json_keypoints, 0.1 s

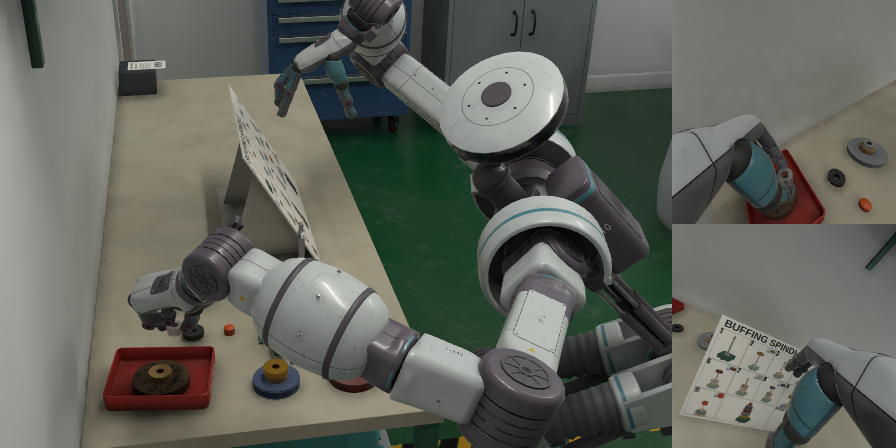R 590 -119 287, 0 0 -100, 100 0 0, 119, tips 21 -14 152, 30 130 154, 6 130 154. L 765 435 115, -1 -42 -91, -100 4 0, 8, tips 22 -39 152, 23 -79 155, 9 -54 80. Camera 388 1635 961, 8 -88 -47, -100 -9 0
{"right": {"points": [590.0, -119.3, 407.0, 520.7, -119.1, 286.9, 659.7, -119.1, 287.2], "thumb": [21.3, -13.5, 151.9], "index": [29.9, 129.6, 153.6], "middle": [5.7, 130.1, 154.5]}, "left": {"points": [766.2, 485.7, 224.2, 750.8, 435.7, 115.3, 778.5, 434.6, 115.4], "thumb": [21.8, -38.6, 152.4], "index": [23.2, -79.5, 154.5], "middle": [8.8, -54.0, 80.2]}}

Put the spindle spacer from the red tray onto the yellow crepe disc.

{"right": {"points": [590.0, -119.0, 406.8, 520.8, -118.8, 286.7, 659.8, -118.8, 287.0], "thumb": [21.3, -13.4, 152.0], "index": [30.0, 129.5, 153.6]}, "left": {"points": [738.1, 458.9, 261.4, 720.5, 409.9, 152.8, 740.3, 407.1, 152.7], "thumb": [22.5, -47.6, 150.0], "index": [24.2, -69.7, 152.1], "middle": [8.8, -56.0, 78.5]}}
